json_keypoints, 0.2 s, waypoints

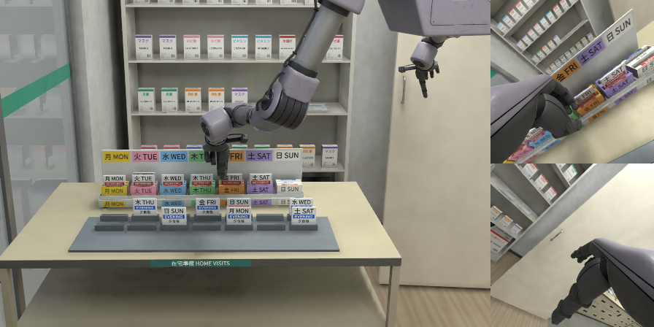R 768 -443 308, 25 -39 -89, 82 -40 41, 96, tips 15 -12 123, 26 105 124, 5 106 125, -16 106 122, -40 102 103. L 487 410 124, 9 -3 -100, -96 25 -9, 18, tips 15 -30 124, 22 -64 126, 5 -63 125, -11 -40 66, -27 -38 59. Base. Camera -1211 823 700, 92 -26 -30, -27 -96 0
{"right": {"points": [737.7, -396.1, 414.1, 720.4, -419.5, 284.1, 815.5, -466.0, 331.5], "thumb": [15.0, -12.1, 123.1], "index": [25.9, 105.4, 124.4], "middle": [5.0, 106.3, 125.3], "ring": [-16.1, 106.2, 121.7], "little": [-39.7, 102.0, 103.2]}, "left": {"points": [476.1, 413.5, 243.9, 468.6, 415.2, 122.6, 505.4, 405.5, 126.3], "thumb": [15.1, -30.4, 124.4], "index": [21.9, -63.8, 125.7], "middle": [5.0, -63.4, 125.3], "ring": [-11.3, -40.2, 65.9], "little": [-27.0, -37.6, 59.4]}, "base": [0.0, 0.0, 0.000]}

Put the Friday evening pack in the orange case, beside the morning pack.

{"right": {"points": [737.6, -395.2, 415.0, 720.4, -418.6, 284.9, 815.4, -465.2, 332.4]}, "left": {"points": [408.2, 469.5, 228.3, 406.3, 469.8, 106.7, 442.7, 459.3, 112.2], "thumb": [15.2, -30.1, 124.4], "index": [21.8, -64.3, 125.7], "ring": [-11.5, -40.4, 65.8], "little": [-27.3, -37.6, 59.5]}, "base": [-0.2, 0.3, 0.000]}
